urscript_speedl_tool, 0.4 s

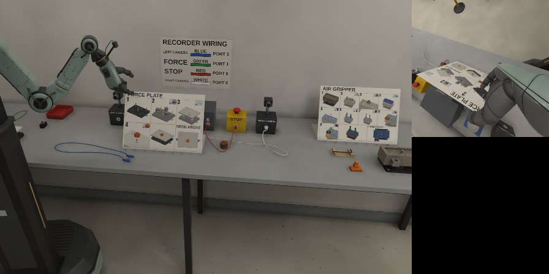R -364 564 1476, 52 55 65, 10 72 -69, 47, tips 20 10 149, 19 102 150, 8 52 89, -13 49 80. Base. Camera 1720, 0 51 86, 100 0 0

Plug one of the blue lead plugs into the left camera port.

speedl(in_tool([0.000, 0.000, 0.000, 0.00, 0.00, 0.00]), a=5)
rq_move(150)
set_thumb([0.000, 0.000, 0.000])
set_index([0.000, 0.000, 0.000])
set_middle([0.000, 0.000, 0.000])
set_ring([0.000, 0.000, 0.000])
set_base([0.103, -0.004, -0.200])
